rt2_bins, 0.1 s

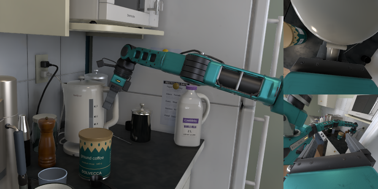R 315 -96 440, -25 97 -7, 90 26 36, 94. L 555 625 184, 15 35 -93, 91 -41 -1, 26. Camera -477 933 443, 90 -39 -20, -39 -92 6

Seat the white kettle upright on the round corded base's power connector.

0 128 128 128 128 128 128 0 128 128 124 128 128 129 255
